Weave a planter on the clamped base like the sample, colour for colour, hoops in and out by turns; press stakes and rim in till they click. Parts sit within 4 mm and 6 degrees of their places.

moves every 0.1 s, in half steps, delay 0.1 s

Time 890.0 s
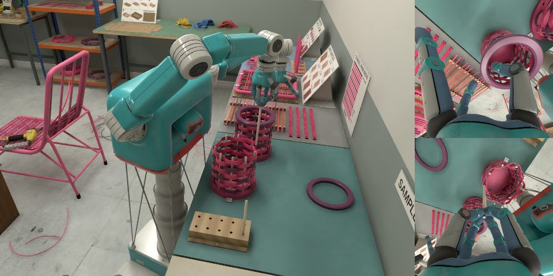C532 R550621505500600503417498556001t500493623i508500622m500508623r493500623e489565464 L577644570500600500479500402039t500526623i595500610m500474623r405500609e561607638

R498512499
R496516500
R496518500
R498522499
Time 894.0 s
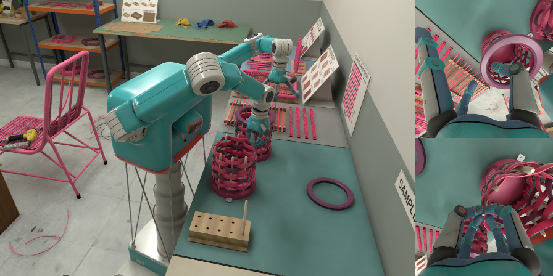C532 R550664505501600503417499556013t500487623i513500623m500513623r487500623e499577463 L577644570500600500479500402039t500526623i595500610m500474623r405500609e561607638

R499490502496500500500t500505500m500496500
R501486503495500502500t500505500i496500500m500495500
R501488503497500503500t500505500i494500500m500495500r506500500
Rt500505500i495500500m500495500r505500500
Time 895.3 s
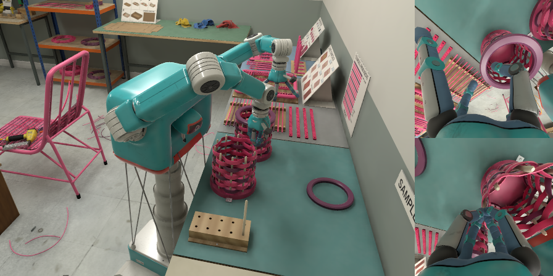C532 R550664505500600501418500557000t500495623i506500623m500506623r495500623e500577465 L576644570500600500479500402039t500526623i595500610m500474623r405500609e561607638

R499508497t500503498i495500497m500495497r505500497
R497494497t500500501i499500500m500499500r500500501
R496470488t500499500i501500500m500502500r499500500
R491446473t500498500i502500500m500503500r498500500
R485442447t500491499i508500499m500509499r492500499
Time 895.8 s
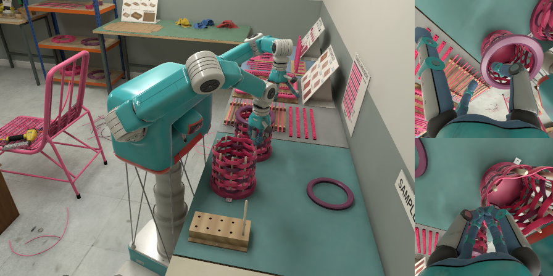C532 R550658502500600500417500556002t500493624i509500624m500508624r493500624e497574462 L577644570500600500479500402039t500526623i595500610m500474623r405500609e561607638

R481452424r491500499
R479468408t500493499r493500499
R477480401
R475488400498500499500
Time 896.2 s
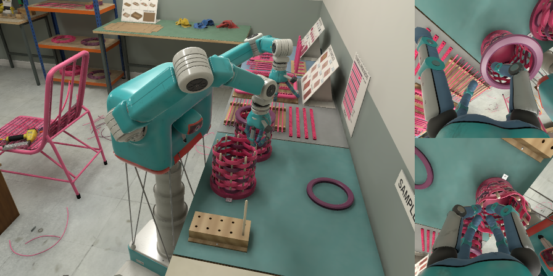C532 R545651483500600501417499556017t500485623i515500623m500515623r485500623e489569447 L577644570500600500479500402039t500526623i595500610m500474623r405500609e561607638

R475494402e457490440
R476498402
R476500402
R477504401
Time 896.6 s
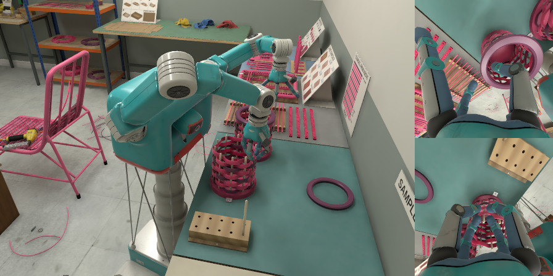C532 R540651462500600500417500556018t500484623i516500623m500516623r484500623e479568433 L577644570500600500479500402039t500526623i595500610m500474623r405500609e561607638

R477508401
R476510402
R476514404
R479518412e467516459
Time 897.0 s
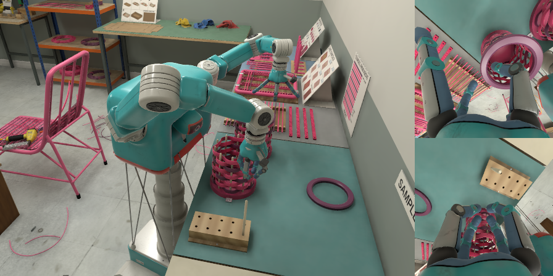C532 R535653440500600500417500556018t500484623i516500623m500516623r484500623e471572421 L577644570500600500479500402039t500526623i595500610m500474623r405500609e561607638

R482520426e474514468
R488520450e484516474
R493516474e493518480
R497508490
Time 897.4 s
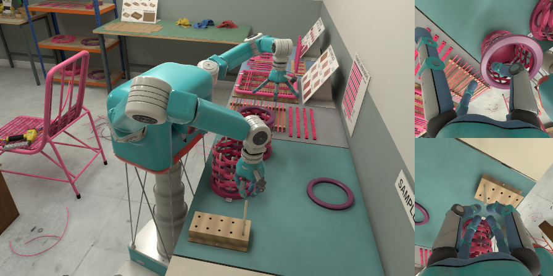C532 R532658428500600500417500556018t500484623i516500623m500516623r484500623e467575415 L576644570500600500479500402039t500526623i595500610m500474623r405500609e561607638

hold
R499496502
hold
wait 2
R497508501
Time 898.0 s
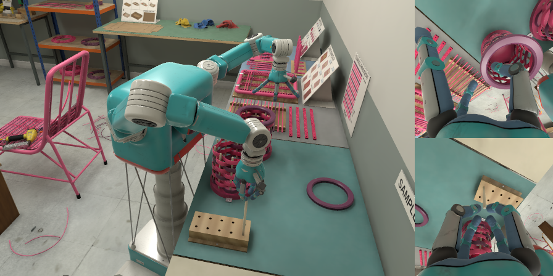C532 R532659428500600500417500556018t500484623i516500623m500516623r484500623e467576415 L577644570500600500479500402039t500526623i595500610m500474623r405500609e561607638

R496518500
R496526499
R498528499t500504500i496500500m500496500r504500500
R499520502t500505500i495500500m500495500r505500500
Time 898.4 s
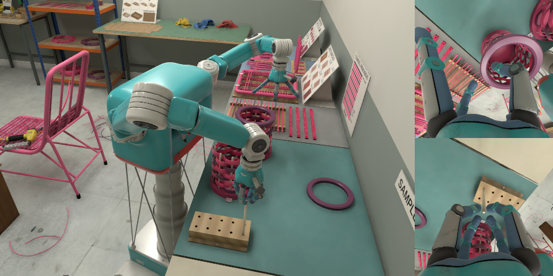C532 R532664428500600500417500557017t500485623i515500623m500515623r485500623e469578414 L577644570500600500479500402039t500526623i595500610m500474623r405500609e561607638

R499510502t500505500i495500500r505500500
Rt500505500i494500500m500495500r506500500
Rt500505500i494500500m500495500r505500500
R498498499t500505500i494500500m500495500r506500500
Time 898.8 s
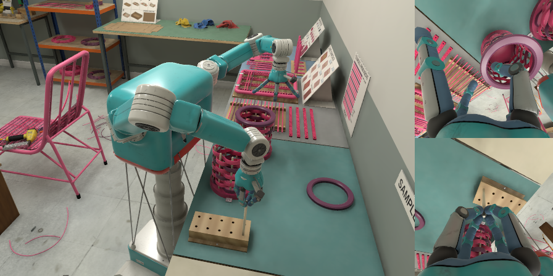C532 R532666428500600500417500556006t500491624i510500624m500510624r490500624e469578414 L577644570500600500479500402039t500526623i595500610m500474623r405500609e561607638

Rt500501499i497500498m500498499r503500498
Rt500509494i485500491m500486491r515500491
Rt500517488i475500481m500475482r525500481
Rt500521484i469500474m500470476r530500475
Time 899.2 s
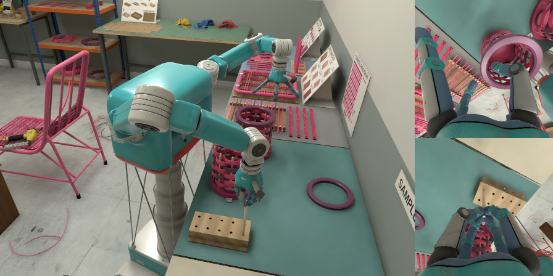C532 R532666428500600500417500556002t500492623i508500623m500508623r492500623e469578414 L577644570500600500479500402039t500526623i595500610m500474623r405500609e561607638

Rt500520485i470500475m500471477
Ri471500476m500472477r529500477
Rt500519486
R499494502
R497484501
R497470501
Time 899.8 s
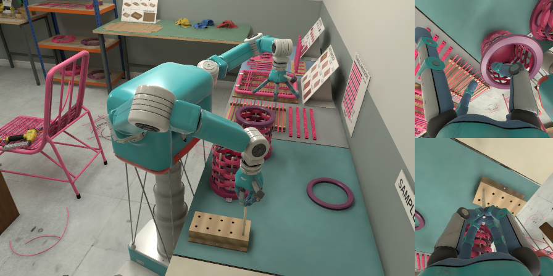C532 R532665428499600500417500556001t500493622i507500623m500508622r493500623e469578414 L577644570500600500479500402039t500526623i595500610m500474623r405500609e561607638

R497450501
R500434504
R510424523
R519422544
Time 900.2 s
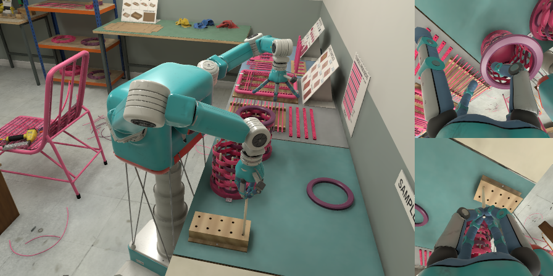C532 R532654428500600500417500557001t500493622i507500623m500508622r493500623e466574416 L576644570500600500479500402039t500526623i595500610m500474623r405500609e561607638

R525428566e523468546
R528434580
R528436586
R525440589
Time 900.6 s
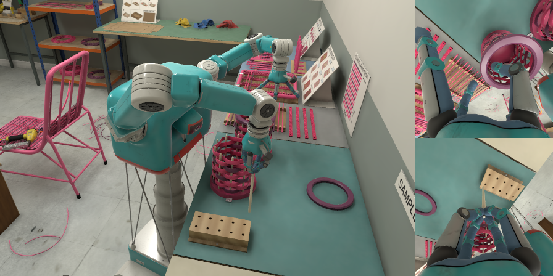C532 R538639443500600500418500557001t500493622i507500623m500508622r493500623e471567426 L577644570500600500479500402039t500526623i595500610m500474623r405500609e561607638

R524444591
R521444594
R518446595
R515450597e525482568
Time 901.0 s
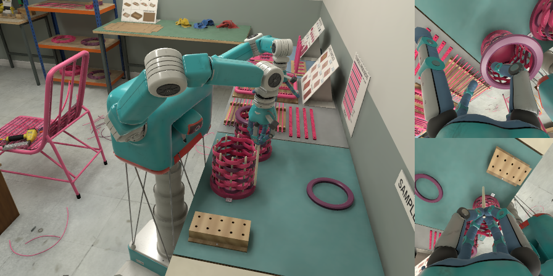C532 R544627463500600500418500557001t500493622i507500623m500508622r493500623e478563439 L577644570500600500479500402039t500526623i595500610m500474623r405500609e561607638

R512452600
R508454600
R505458601
R502462602
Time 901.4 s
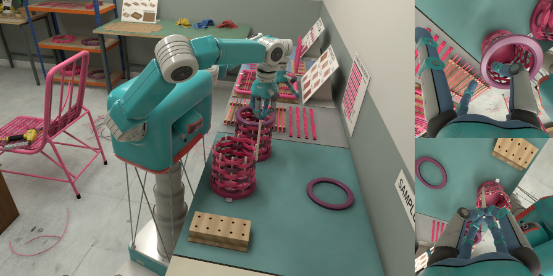C532 R547617485500600500418500557001t500493622i507500623m500508622r493500623e482561454 L577644570500600500479500402039t500526623i595500610m500474623r405500609e561607638

R499468605
R495478605
R490500595
R490522578
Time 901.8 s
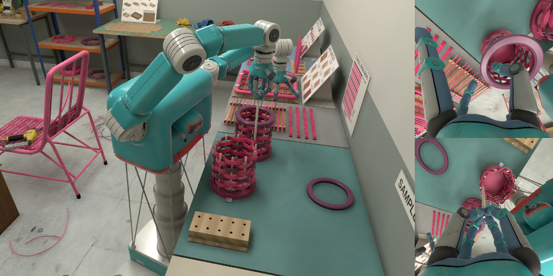C532 R546612508500600500418500557001t500493622i507500623m500508622r493500623e486562470 L576644570500600500479500402039t500526623i595500610m500474623r405500609e561607638

R492530546e505504532
R496526520
R498514506
hold
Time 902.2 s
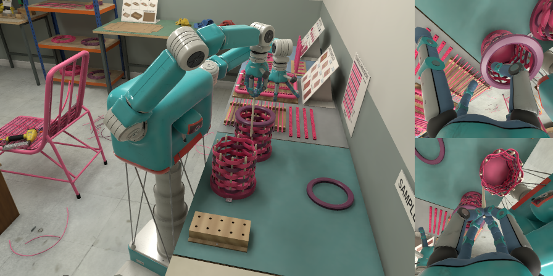C532 R545618516500600500417500557001t500493622i507500623m500508622r493500623e487562474 L576644570500600500479500402039t500526623i595500610m500474623r405500609e561607638

hold
hold
R496504499499500502500
R494510498
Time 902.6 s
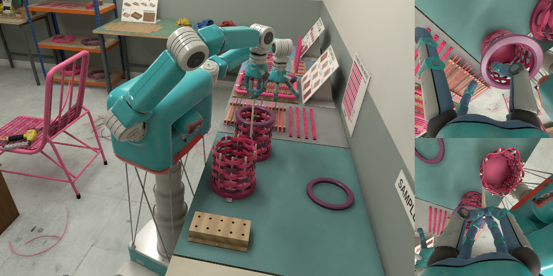C532 R545618516500600500418500557001t500493622i507500623m500508622r493500623e487562474 L576644570500600500479500402039t500526623i595500610m500474623r405500609e561607638

R496516499501500503500
R498518499
R500520500
R501522503
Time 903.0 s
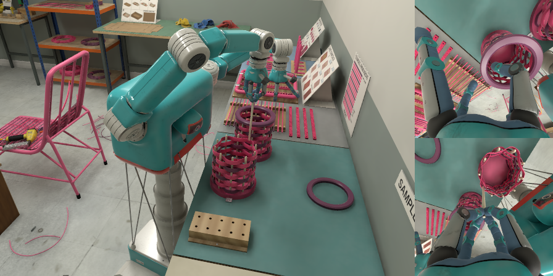C532 R545623516498600500418499557001t500493622i507500623m500508622r493500623e488563473 L577644570500600500479500402039t500526623i595500610m500474623r405500609e561607638

R501524503
R499526502
R497532501
R498538499
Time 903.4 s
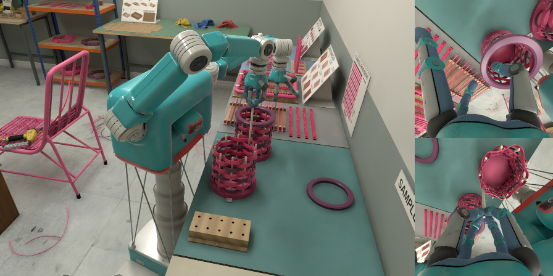C532 R545629516499600500418499557001t500493622i507500623m500508622r493500623e489565472 L577644570500600500479500402039t500526623i595500610m500474623r405500609e561607638

R498548499
R498556499501500498500
R497560501
R497564501
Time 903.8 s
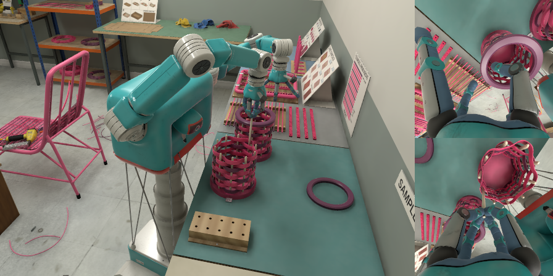C532 R545642516499600500418499557001t500493622i507500623m500508622r493500623e492567472 L577644570500600500479500402039t500526623i595500610m500474623r405500609e561607638

R500564500
R500560500
R498552499
R497542501
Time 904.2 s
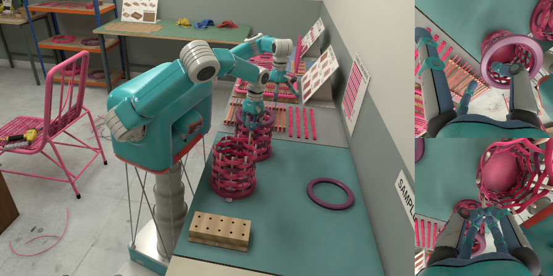C532 R545655516499600500418499557001t500493622i507500623m500508622r493500623e496572472 L577644570500600500479500402039t500526623i595500610m500474623r405500609e561607638

R499522502
hold
hold
hold
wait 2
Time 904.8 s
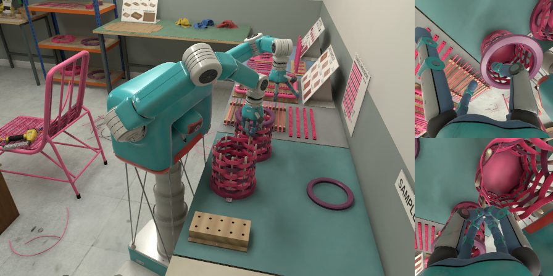C532 R545658516499600500418499557001t500493622i507500623m500508622r493500623e497573473 L577644570500600500479500402039t500526623i595500610m500474623r405500609e561607638

Re507508488
Re516520470
Re523532459
Re521536457
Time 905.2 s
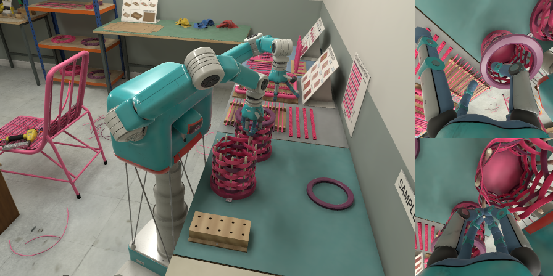C532 R545658516499600500417499556001t500493622i507500623m500508622r493500623e500577467 L577644570500600500479500402039t500526623i595500610m500474623r405500609e561607638

Re521538463
R497502501
R497508501
R497510503t500518487
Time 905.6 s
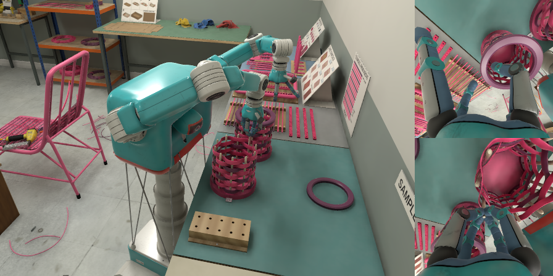C532 R545660516499600500417499557001t500493622i507500623m500508622r493500623e503582463 L577644570500600500479500402039t500526623i595500610m500474623r405500609e561607638

R497512501
R498516499
R498518499
R497510501
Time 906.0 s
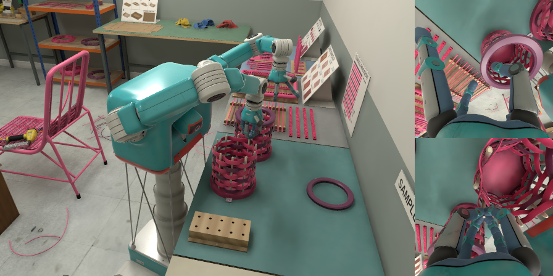C532 R545664516499600500418499557001t500493622i507500623m500508622r493500623e504584463 L577644570500600500479500402039t500526623i595500610m500474623r405500609e561607638

hold
R499498502
hold
Rt500515490i475500481m500476483r524500482
Rt500506497i490500495m500490495r510500495
Rt500499500i501500500m500501500r499500500
Rt500498500i502500500m500502500r498500500
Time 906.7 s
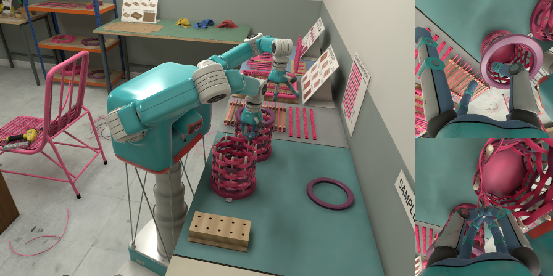C532 R545664516499600500417499556004t500492623i508500623m500509623r491500623e504584463 L577644570500600500479500402039t500526623i595500610m500474623r405500609e561607638

Rt500497499i503500499m500503499r497500499
Rt500497499
Ri502500500m500502500r498500500
Ri503500500r498500500
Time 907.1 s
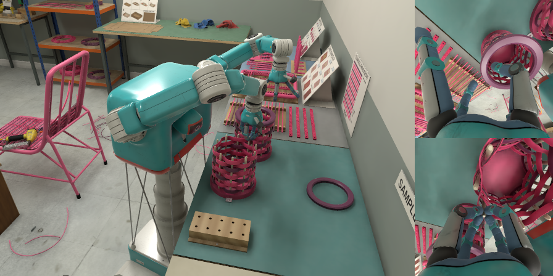C532 R545664516499600500417499556010t500488622i511500623m500511622r489500622e504584463 L577644570500600500479500402039t500526623i595500610m500474623r405500609e561607638

Rt500501501i498500501m500499501r502500501
R499492502t500502502i496500501m500497501r504500501
R501486503t500503501m500496500
R501486503t500504501i494500500m500495500r506500500
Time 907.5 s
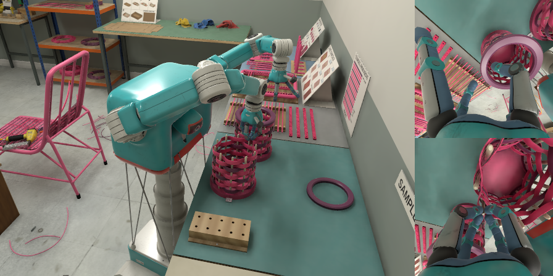C532 R545663516499600500417499556007t500490623i509500624m500510623r491500624e504583463 L577644570500600500479500402039t500526623i595500610m500474623r405500609e561607638

R499494502t500506500i493500500m500494500r506500500
R497502501t500506500i494500499r506500499e504508495
R497506501t500503498i494500497m500496498r505500497e508516490
R500510500t500507496i490500494m500491495r510500495e508518490
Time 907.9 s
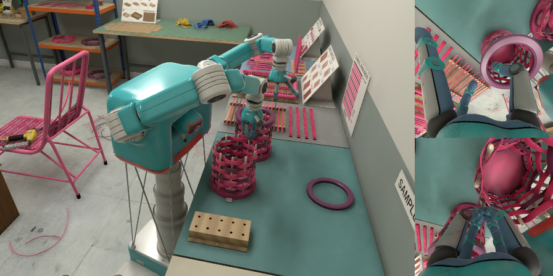C532 R545663517499600500418499557000t500494624i506500625m500507624r494500624e504585462 L576644570500600500479500402039t500526623i595500610m500474623r405500609e561607638

R500514500t500507495i487500493m500489493r512500493e509518493
R497516501t500507497i488500494m500490495r512500494e509518495
R498520499498500499500
R498520499t500505498i487500494
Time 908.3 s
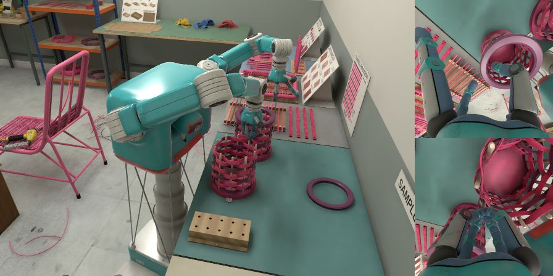C532 R545664517500600500418500557000t500495623i506500624m500506623r494500624e505587461 L576644570500600500479500402039t500526623i595500610m500474623r405500609e561607638

Rt500506497i488500494
hold
hold
R498506499t500503498i493500497m500495497r506500497 L506492490500496500500
R498492495t500501500i499500500m500499500r501500500 L515488478500492500500
